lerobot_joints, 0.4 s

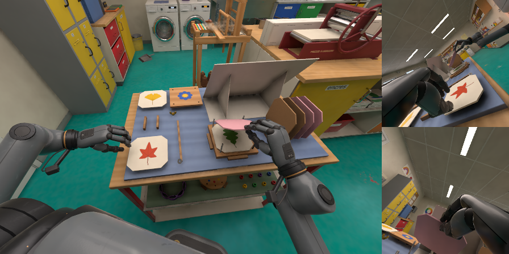R joints -17 28 -20 127 -49 12 82, 470 -67 167, 65 66 -38, 39 15 91, 0, tips 17 41 123, 24 55 125, 6 54 125, -13 53 121. L joints -42 39 42 131 122 -69 -64, 340 350 77, 35 -44 -83, -52 65 -56, 21, tips 17 -28 124, 25 -65 124, 6 -65 125, -14 -66 121. Torso joints 565. Base. Head 17 48. Camera 125 23 518, 64 20 -74, 30 -95 0
{"right_j1.pos": -16.6, "right_j2.pos": 28.4, "right_j3.pos": -20.5, "right_j4.pos": 127.4, "right_j5.pos": -49.3, "right_j6.pos": 11.8, "right_j7.pos": 81.6, "right_grip.pos": 0, "right_thumb_x.pos": 17.2, "right_thumb_y.pos": 41.0, "right_thumb_z.pos": 122.8, "right_index_x.pos": 24.2, "right_index_y.pos": 55.3, "right_index_z.pos": 125.1, "right_middle_x.pos": 5.6, "right_middle_y.pos": 54.0, "right_middle_z.pos": 125.2, "right_ring_x.pos": -13.1, "right_ring_y.pos": 53.2, "right_ring_z.pos": 120.5, "left_j1.pos": -42.5, "left_j2.pos": 39.5, "left_j3.pos": 42.3, "left_j4.pos": 131.2, "left_j5.pos": 121.7, "left_j6.pos": -68.5, "left_j7.pos": -63.7, "left_grip.pos": 21, "left_thumb_x.pos": 16.9, "left_thumb_y.pos": -28.4, "left_thumb_z.pos": 124.0, "left_index_x.pos": 25.2, "left_index_y.pos": -65.5, "left_index_z.pos": 124.4, "left_middle_x.pos": 5.6, "left_middle_y.pos": -65.3, "left_middle_z.pos": 124.7, "left_ring_x.pos": -14.2, "left_ring_y.pos": -65.6, "left_ring_z.pos": 120.9, "t1.pos": 565.2, "forward.pos": 0.0, "left.pos": 0.0, "turn_left.pos": 0.0, "pan.pos": 17.4, "tilt.pos": 48.1}

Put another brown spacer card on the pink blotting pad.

{"right_j1.pos": -16.0, "right_j2.pos": 20.4, "right_j3.pos": -20.6, "right_j4.pos": 118.0, "right_j5.pos": -48.8, "right_j6.pos": 21.5, "right_j7.pos": 71.6, "right_grip.pos": 0, "right_thumb_x.pos": 22.1, "right_thumb_y.pos": 74.0, "right_thumb_z.pos": 104.5, "right_index_x.pos": 22.3, "right_index_y.pos": 31.7, "right_index_z.pos": 113.3, "right_middle_x.pos": 5.6, "right_middle_y.pos": 41.7, "right_middle_z.pos": 118.5, "right_ring_x.pos": -13.1, "right_ring_y.pos": 49.9, "right_ring_z.pos": 119.2, "left_j1.pos": -42.5, "left_j2.pos": 39.4, "left_j3.pos": 42.3, "left_j4.pos": 131.2, "left_j5.pos": 121.7, "left_j6.pos": -68.5, "left_j7.pos": -63.7, "left_grip.pos": 22, "left_thumb_x.pos": 16.7, "left_thumb_y.pos": -28.3, "left_thumb_z.pos": 123.2, "left_index_x.pos": 25.4, "left_index_y.pos": -65.5, "left_index_z.pos": 124.4, "left_middle_x.pos": 5.6, "left_middle_y.pos": -65.3, "left_middle_z.pos": 124.8, "left_ring_x.pos": -14.3, "left_ring_y.pos": -65.6, "left_ring_z.pos": 120.9, "t1.pos": 565.2, "forward.pos": 0.0, "left.pos": 0.0, "turn_left.pos": 0.0, "pan.pos": 17.4, "tilt.pos": 48.1}
